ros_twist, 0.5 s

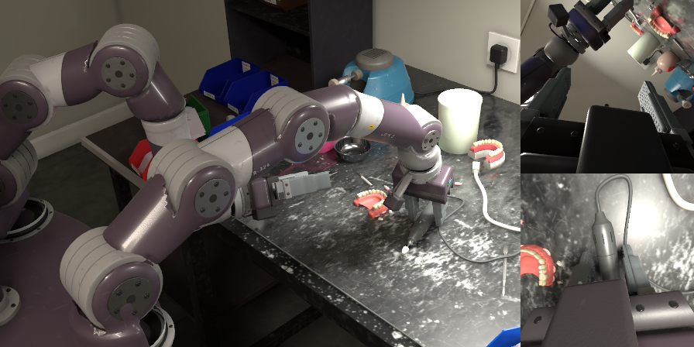R 671 -199 22, 29 10 -95, 33 -94 0, 40. L 493 -89 130, 94 -33 -6, 26 83 -49, 94. Camera -198 -897 835, 49 68 -54, 77 -63 -9

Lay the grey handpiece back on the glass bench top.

right_twist: {linear: {x: -0.001, y: 0.000, z: 0.044}, angular: {x: 0.00, y: 0.00, z: 0.00}}
right_gripper: {position: 0.042}
left_twist: {linear: {x: 0.000, y: 0.000, z: 0.000}, angular: {x: 0.00, y: 0.00, z: 0.00}}
left_gripper: {position: 0.094}
